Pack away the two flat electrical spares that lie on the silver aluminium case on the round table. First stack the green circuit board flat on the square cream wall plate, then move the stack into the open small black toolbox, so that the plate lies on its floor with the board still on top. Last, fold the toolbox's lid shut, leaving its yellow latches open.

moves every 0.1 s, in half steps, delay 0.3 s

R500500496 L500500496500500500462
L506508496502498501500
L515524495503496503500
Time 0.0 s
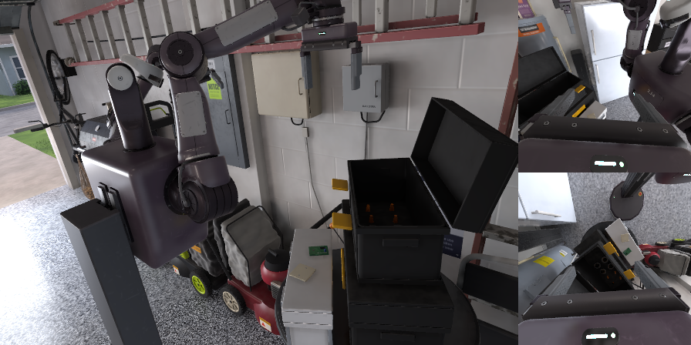C523 R537534442500600500426500568110e458508439 L453538515544542420410513457110e361561559

L530546494502492507500
L546568496503486510500
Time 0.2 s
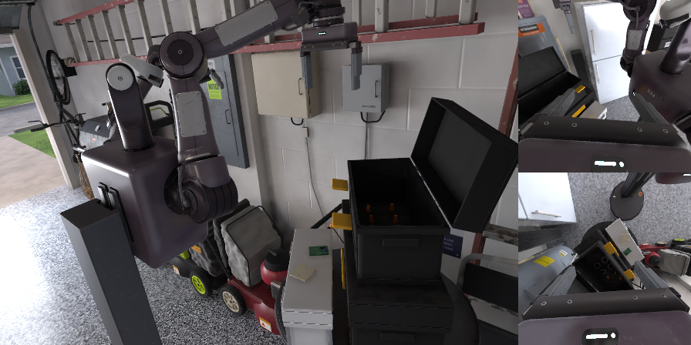C523 R537534442500600500426500568110e458508439 L453538515544542421411513457110e361561559

L557584495504482512500
L560590494506482513500
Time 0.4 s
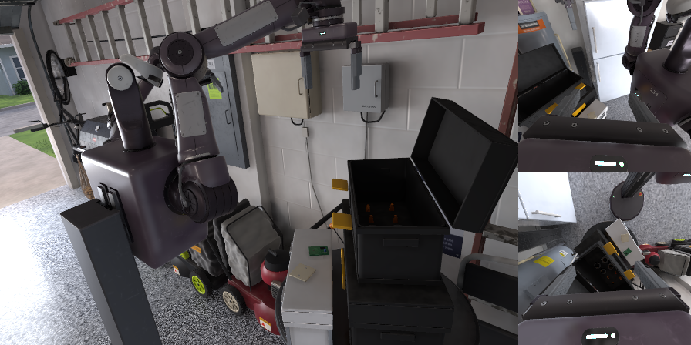C523 R537534442500600500426500568110e458508439 L455542515545543422411512456083e362561559

L560592494507482511500
L558594494505480510500
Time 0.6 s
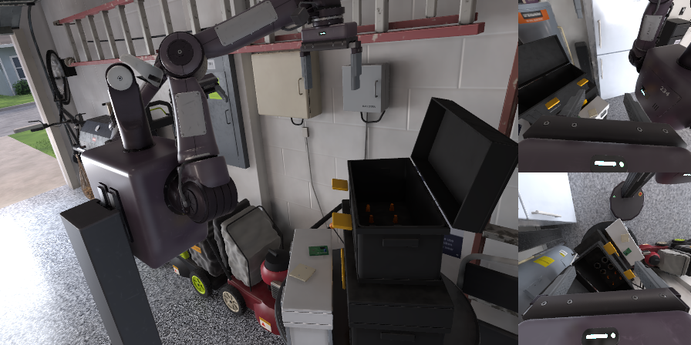C523 R537534442500600500426500568110e458508439 L461550515548546425414509450072e363564560

L557594491503480510500
L554594492504480512500
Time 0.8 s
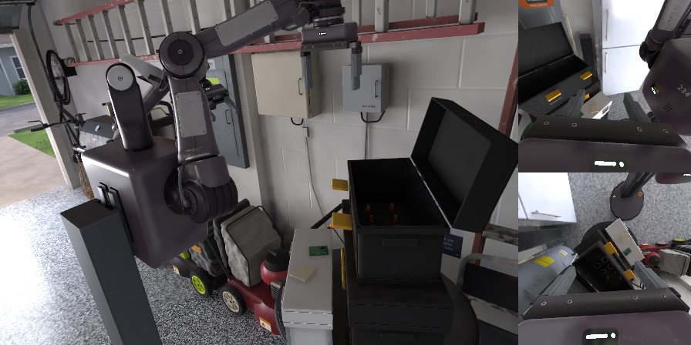C523 R537534442500600500426500568110e458508439 L468560515550550429417506445072e365566561

L554594492505480510500
L556596493503478510500
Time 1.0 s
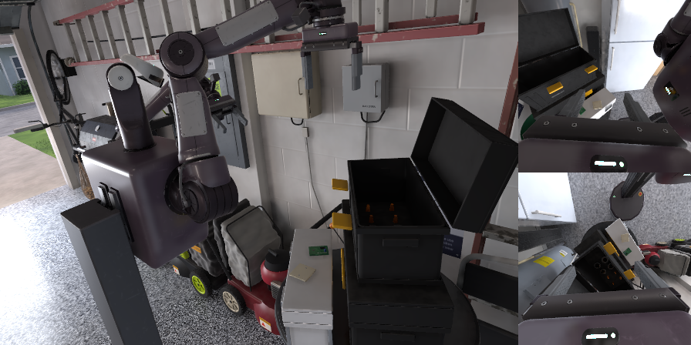C523 R537534442500600500426500568110e458508439 L474571514553553434421503439072e367568562

L554596492503478510500
L552596491505478510500
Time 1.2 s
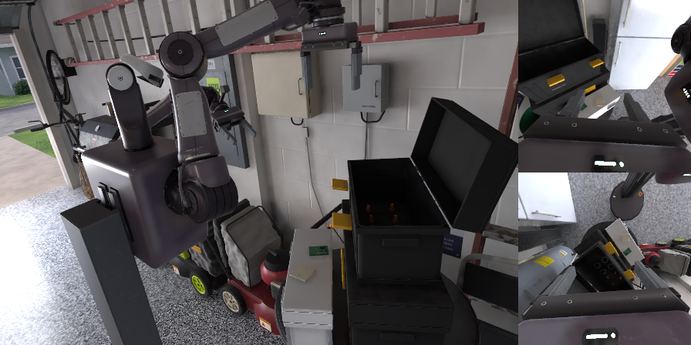C523 R537534442500600500426500568110e458508439 L481582513555557439425501433072e370571563

L552596491505478508500
L550596493504476508500e542524501
